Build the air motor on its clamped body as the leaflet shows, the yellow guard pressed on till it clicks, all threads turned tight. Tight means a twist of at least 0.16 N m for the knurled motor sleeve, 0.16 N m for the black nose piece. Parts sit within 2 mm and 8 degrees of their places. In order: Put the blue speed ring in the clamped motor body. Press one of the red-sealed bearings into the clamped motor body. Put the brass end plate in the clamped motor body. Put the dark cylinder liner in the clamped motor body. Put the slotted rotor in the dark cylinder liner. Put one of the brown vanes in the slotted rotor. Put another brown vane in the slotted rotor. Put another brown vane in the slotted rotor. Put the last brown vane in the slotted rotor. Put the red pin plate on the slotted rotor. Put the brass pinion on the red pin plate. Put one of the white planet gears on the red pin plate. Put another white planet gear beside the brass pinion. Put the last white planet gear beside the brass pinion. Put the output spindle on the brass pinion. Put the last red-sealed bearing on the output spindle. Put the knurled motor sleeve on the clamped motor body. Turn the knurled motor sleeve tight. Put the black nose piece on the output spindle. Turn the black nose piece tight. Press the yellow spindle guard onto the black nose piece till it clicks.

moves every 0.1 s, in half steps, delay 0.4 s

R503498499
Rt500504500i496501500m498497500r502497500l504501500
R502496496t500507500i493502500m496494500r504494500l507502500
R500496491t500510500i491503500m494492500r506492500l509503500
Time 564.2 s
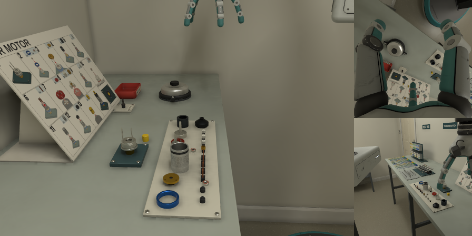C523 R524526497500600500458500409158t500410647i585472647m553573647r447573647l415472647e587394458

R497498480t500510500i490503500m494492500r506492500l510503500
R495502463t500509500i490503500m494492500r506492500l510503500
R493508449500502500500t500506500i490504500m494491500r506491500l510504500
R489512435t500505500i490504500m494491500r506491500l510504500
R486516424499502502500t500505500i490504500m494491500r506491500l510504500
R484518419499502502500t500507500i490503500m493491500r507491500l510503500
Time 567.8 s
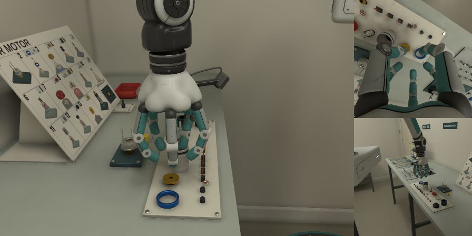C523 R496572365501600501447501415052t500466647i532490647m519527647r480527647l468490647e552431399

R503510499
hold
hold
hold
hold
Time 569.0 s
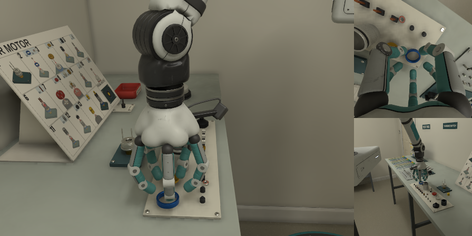C523 R495582359500600500446500416052t500466647i532490647m519527647r480527647l468490647e550440394

R496534498
R498524499
R502512501
hold
hold
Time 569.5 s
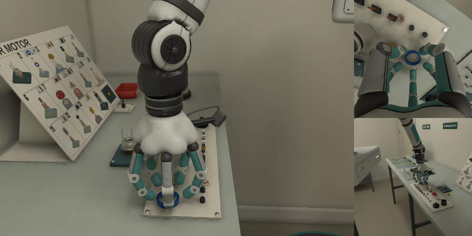C523 R494586359500600500446500416052t500466647i532490647m519527647r480527647l468490647e549443393

Rt500502500i498500500m499498500r501498500l502500500
Rt500505500i495501500m497496500r503496500l505501500
Rt500506500m497496500r503496500
Rt500505500i495502500m497495500r503495500l505502500
Rt500505500i495502500m497495500r503495500l505502500
Rt500501499i498501499m499498499r501498499l502501499
Rt500504498i494502497m496495497r503495497l506502497
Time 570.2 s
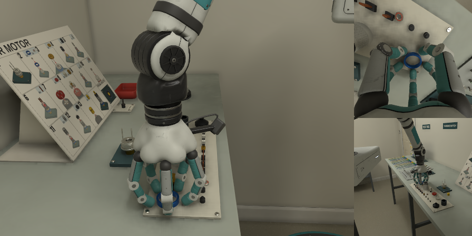C523 R494589359500600500446500416048t500468647i531490647m519526647r481526647l469490647e548446393

Rt500507497i490503495m494492495r506491495l510503495
Rt500508497i489504495m493490495r507490495l512504495
R504494502m493491495
R503488504
R497472510
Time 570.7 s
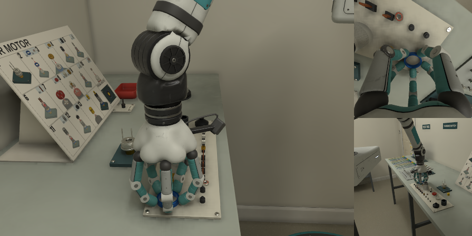C523 R494589358500600500446500416038t500473646i526492646m516522646r484522647l474491647e548446393

R489456524i490503496
R473444554
R457442584
R446444605
R440450613
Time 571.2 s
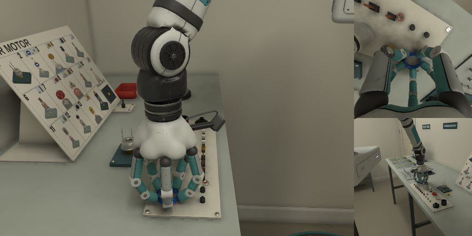C523 R493586359500600500447500416036t500474646i525492646m515521646r485521646l475491646e548444394

R440456611500498500500
R446464605
R455476587
R467488566
R481502540
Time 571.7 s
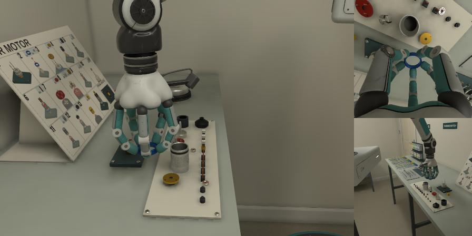C523 R481572381500600500446500416036t500474646i525492646m515521646r485521646l475491646e546434408

R492510519
R501508507
hold
hold
hold
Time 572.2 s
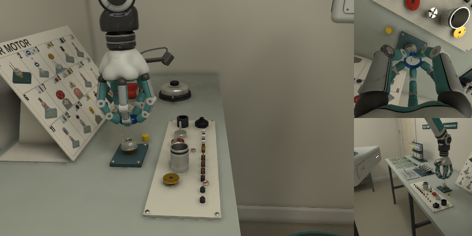C523 R470568402500600499447500415036t500474646i525492646m515521646r485521646l475491646e542434419

R498498499502500501500
R495502497504500500500
R496514498
R500526500
R504536502
R504538502
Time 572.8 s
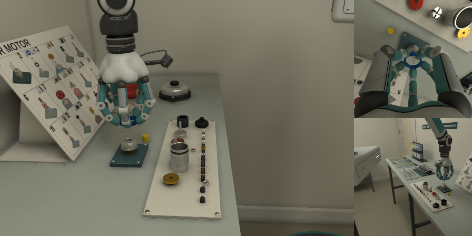C523 R470569403500600500447500415036t500474646i525492646m515521646r485521646l475491646e541435419

R504534502
R502526501
R502522501
R504518502t500508497m494492496r505490496l511505495
R504512502
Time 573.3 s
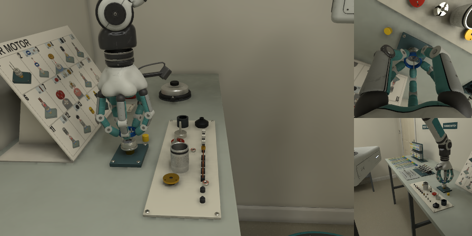C523 R469577402500600502447502415036t500474646i525492646m515521646r485521646l475491646e539442418

R502502501
hold
hold
Rt500506497i493502497m495494497r505492496l508504496
Rt500502499i497501499m498498499r502497499l503501499
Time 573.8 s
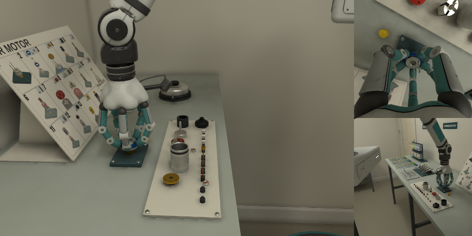C523 R469583402500600502447502415036t500474646i525492646m515521646r484521646l475492646e537446418

Rt500499500i501500500m501500500r499500500l499500500
Rr499501500
Rt500499500i501500500m501501500l499500500
Rt500499500i501500500r499501500
Rt500497500i503499500m502503500r498502500l497499500
Rt500497500r498503500
hold
Rt500498500i502499500m501502500
R503494499l499500500
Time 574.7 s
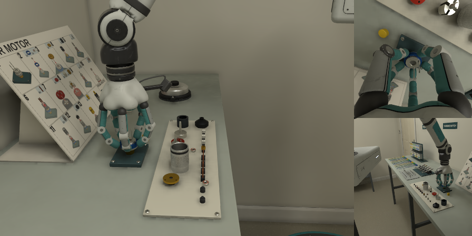C523 R469583402500600502447502415041t500472646i527492646m517522646r483523647l473491647e537446418

R503482499
R504464502i501500500
R504448502497500501500
R504438502
R502444501
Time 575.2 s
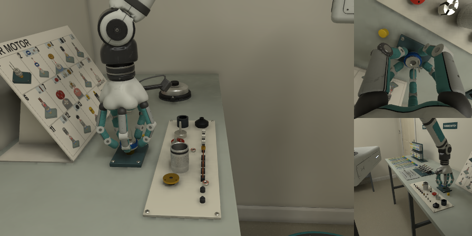C523 R469582402500600502447502415048t500468646i530490646m519526646r481526647l470490647e537446418

R502458501498500499500
R502478501
R504490502
hold
hold
